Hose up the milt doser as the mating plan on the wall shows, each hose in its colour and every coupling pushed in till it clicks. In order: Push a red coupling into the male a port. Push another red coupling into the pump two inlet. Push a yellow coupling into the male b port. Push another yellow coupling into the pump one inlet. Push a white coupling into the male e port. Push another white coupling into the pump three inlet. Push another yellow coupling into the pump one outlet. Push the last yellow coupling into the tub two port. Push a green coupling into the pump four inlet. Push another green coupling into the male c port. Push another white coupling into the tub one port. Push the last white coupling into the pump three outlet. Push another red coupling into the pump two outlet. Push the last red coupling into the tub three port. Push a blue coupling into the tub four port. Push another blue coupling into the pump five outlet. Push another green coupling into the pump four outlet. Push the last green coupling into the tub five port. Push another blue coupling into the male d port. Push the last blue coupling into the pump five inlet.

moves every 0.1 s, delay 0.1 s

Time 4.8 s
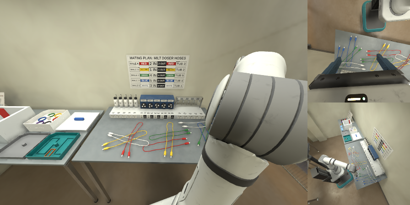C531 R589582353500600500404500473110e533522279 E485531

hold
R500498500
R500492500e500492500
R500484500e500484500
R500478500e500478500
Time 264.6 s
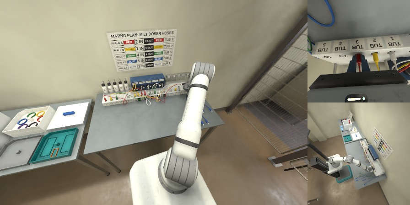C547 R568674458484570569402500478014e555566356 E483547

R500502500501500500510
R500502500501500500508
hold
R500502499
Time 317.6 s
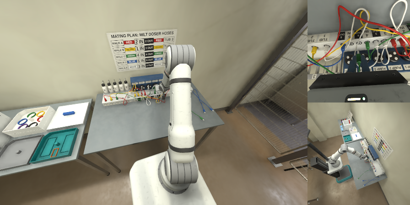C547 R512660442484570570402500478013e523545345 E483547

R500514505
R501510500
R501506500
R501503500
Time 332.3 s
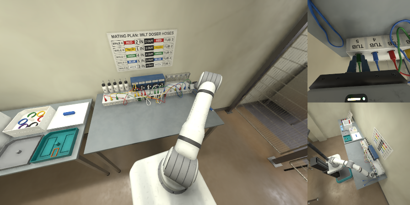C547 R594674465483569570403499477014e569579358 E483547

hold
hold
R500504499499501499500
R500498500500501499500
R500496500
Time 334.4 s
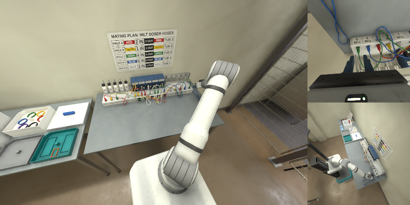C547 R599655444477572565404492475028e571558343 E483547

R514501457467487504500
R514505460465490499500
R513507464465494494500
R512509467465497491500
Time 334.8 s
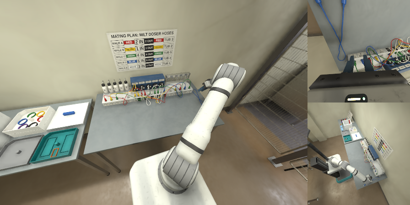C547 R604654426463589526410473465028e576562343 E483547

R511510471466499488500
R510511474467501486500
R509512476468503484500
R508513477468504482500
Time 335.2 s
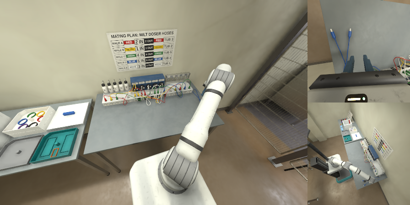C547 R609657414477595481407473476028e574572351 E483547

R508515479469504480500
R508518480472505480500
R508526479476505484500
R508533479481504489500
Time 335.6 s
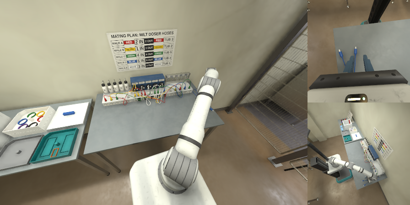C547 R612663405498583444401491490028e571588360 E483547

R505531485488503494500
R502523493
R501512497
hold
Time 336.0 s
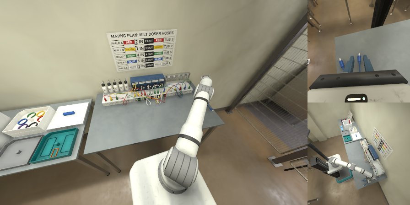C547 R615675399503571430400500495028e572602363 E483547

R500500500
hold
hold
hold
R500507496500501500500
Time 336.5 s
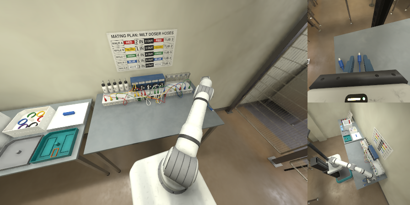C547 R615676399504571430400500495028e572603363 E483547

R500514493500503500500
R501521493
R501523496500502500500
R500520498
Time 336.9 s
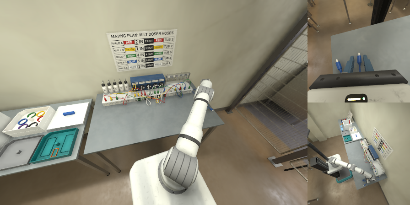C547 R615682397502571430400500498028e573604363 E483547

R500513500
R500506500
hold
hold
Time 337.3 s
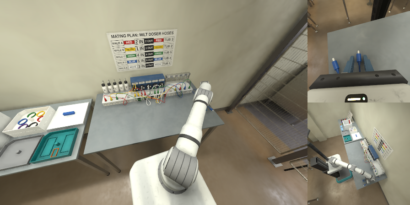C547 R615687397501571430400500499028e573609363 E483547

R500501500500500500473
hold
hold
R502501499500500500500
hold
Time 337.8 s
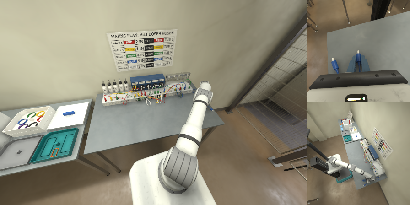C547 R615687397501571429400500499014e573610363 E483547

hold
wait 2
R498488500
R492475500500499500500
R476462501500496503500
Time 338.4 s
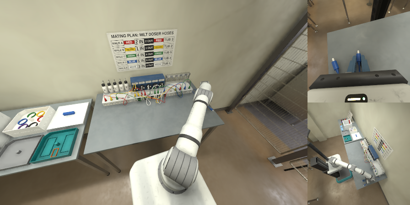C547 R614686397501571429400500499013e573608363 E483547

R460460501501494506500
R448463502507494511500
R440469502515495516500
R436474502522498520500
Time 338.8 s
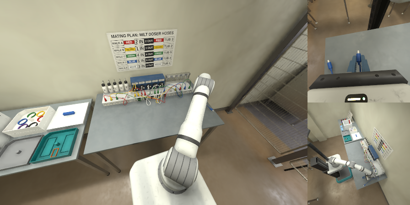C547 R600671397500573432401492492013e565586361 E483547

R434478504526501521500
R433482505528504519500
R431484505529506517500
R429485506528507514500
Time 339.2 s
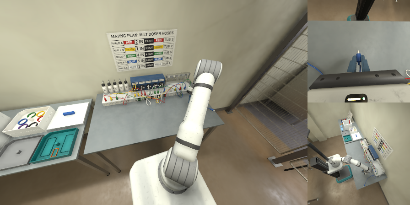C547 R573662398478589460406470485013e556558350 E483547

R430486506526508511500
R431488507523508507500
R432489507521507505500
R432491508520506502500
